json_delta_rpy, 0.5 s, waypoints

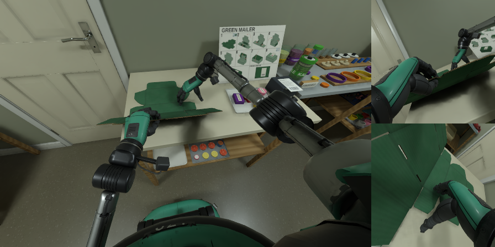R 617 -150 24, 0 -10 -99, 4 99 -10, 96, tips 15 -12 123, 21 106 124, 4 106 126, -12 107 122, -28 104 102. L 424 25 132, 62 -36 -69, -74 2 -68, 0, tips 17 -44 122, 24 -55 124, 4 -57 124, -13 -57 122, -28 -56 109. Base. Head -11 45. Camera 134 -16 477, 59 -14 -79, -19 -98 3

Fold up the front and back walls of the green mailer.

{"right": {"position": {"x": -0.3, "y": 0.3, "z": -7.9}, "rotation": {"roll": -1.3, "pitch": 0.7, "yaw": -0.1}, "thumb": {"thumb_x": 0.0, "thumb_y": -0.1, "thumb_z": 0.7}, "index": {"index_x": -0.1, "index_y": 0.1, "index_z": 0.4}, "middle": {"middle_x": -0.4, "middle_y": 6.4, "middle_z": -0.7}, "ring": {"ring_x": 0.1, "ring_y": 0.0, "ring_z": 0.0}, "little": {"little_x": 0.0, "little_y": 0.1, "little_z": 0.0}}, "left": {"position": {"x": 73.0, "y": 2.5, "z": 44.0}, "rotation": {"roll": 1.4, "pitch": 24.2, "yaw": 1.2}, "thumb": {"thumb_x": 1.9, "thumb_y": -26.0, "thumb_z": -14.0}, "index": {"index_x": -3.8, "index_y": 17.0, "index_z": -8.0}, "middle": {"middle_x": 0.0, "middle_y": 7.0, "middle_z": -3.0}, "ring": {"ring_x": 0.8, "ring_y": 2.1, "ring_z": -1.0}, "little": {"little_x": -0.4, "little_y": 1.2, "little_z": -0.4}}}
